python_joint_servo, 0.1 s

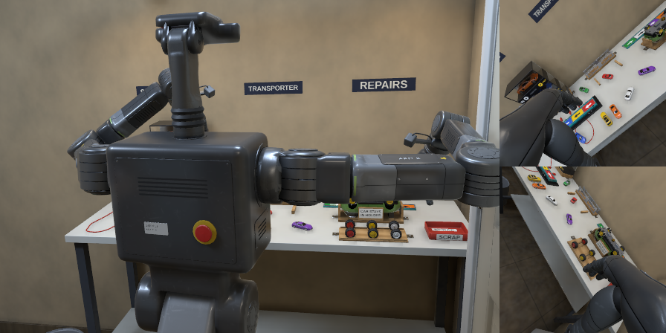R joints 81 82 -73 92 106 -68 -28, 451 -439 238, -7 -1 -100, 81 59 -6, 96, tips 15 -12 123, 21 106 124, 4 106 125, -13 107 122, -28 104 102. L joints 83 43 -49 113 63 -107 54, 479 198 363, -1 0 -100, -100 0 1, 96, tips 15 12 123, 21 -106 124, 4 -106 125, -13 -107 122, -28 -104 102. Torso joints 328. Base. Camera -842 -395 669, 92 30 -26, 30 -95 -5
right.servo_j([1.422, 1.430, -1.280, 1.602, 1.849, -1.179, -0.491])
right.gripper.move(0.096)
right.move_thumb(0.015, -0.012, 0.123)
right.move_index(0.021, 0.106, 0.124)
right.move_middle(0.004, 0.106, 0.125)
right.move_ring(-0.013, 0.107, 0.122)
right.move_little(-0.028, 0.104, 0.102)
left.servo_j([1.452, 0.752, -0.857, 1.968, 1.098, -1.866, 0.943])
left.gripper.move(0.096)
left.move_thumb(0.015, 0.012, 0.123)
left.move_index(0.021, -0.106, 0.124)
left.move_middle(0.004, -0.106, 0.125)
left.move_ring(-0.013, -0.107, 0.122)
left.move_little(-0.028, -0.104, 0.102)
torso.move(0.328)
base.move(0.000, 0.000, 0.000)

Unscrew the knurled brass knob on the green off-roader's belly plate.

right.servo_j([1.422, 1.412, -1.282, 1.583, 1.845, -1.181, -0.491])
left.servo_j([1.449, 0.748, -0.863, 1.946, 1.090, -1.854, 0.929])
base.move(0.006, -0.001, 0.005)
